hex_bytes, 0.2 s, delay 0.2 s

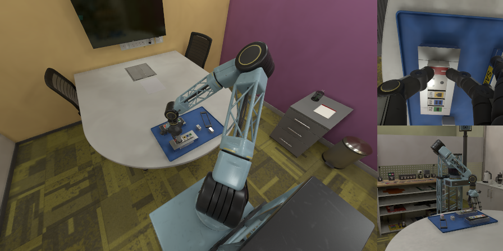R -94 819 600, 0 100 1, -55 -1 84, 21, tips 0 -23 176, 30 97 176, 0 20 178, -30 95 177. Camera 1655, 0 75 67, 100 0 0

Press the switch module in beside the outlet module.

8017FF85E800800800F5F800800800800800800800800800800800800
